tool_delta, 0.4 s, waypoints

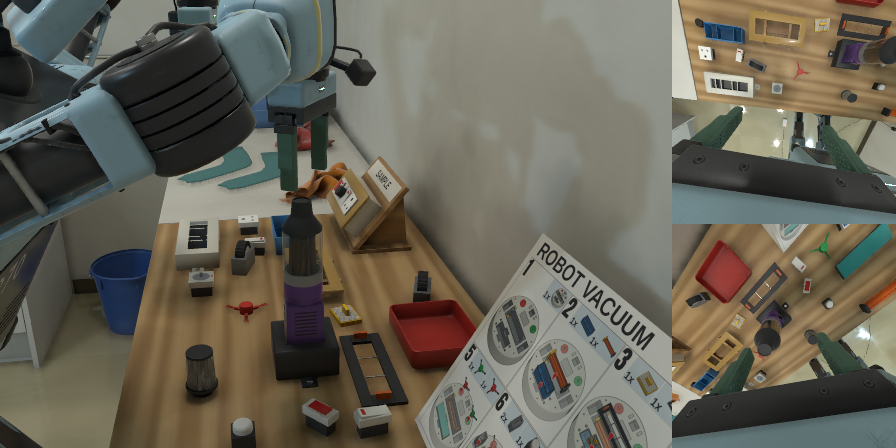R -40 248 814, 0 100 0, -35 0 -94, 88. L -215 181 1070, 0 100 0, 6 0 -100, 110. Base. Camera 1351, 0 37 93, 100 0 0

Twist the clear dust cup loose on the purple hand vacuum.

R475461519500500521500 L500500500 B500500500
